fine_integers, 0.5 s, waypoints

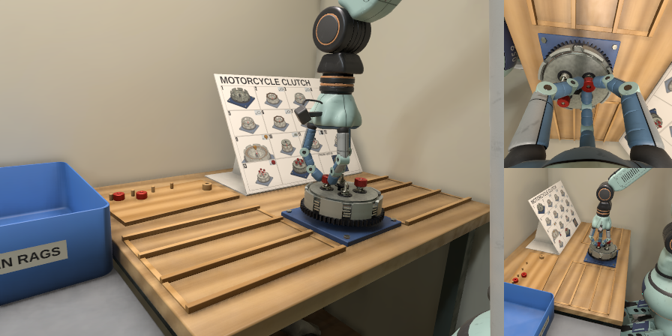R 299 44 90, 0 0 -100, 96 -28 0, 14, tips 0 -15 146, 14 8 146, -13 5 146. Base. Camera -197 486 258, 85 -47 -24, -48 -88 4
29882,4438,8952,-25108,-18871,89,1409,0,-1516,14604,1438,835,14579,-1252,467,14558,0,0,0

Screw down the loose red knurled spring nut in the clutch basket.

30086,4715,9080,-31280,-2967,-10,25,0,244,13605,-603,-515,13197,1028,-389,13159,-32,-92,-7
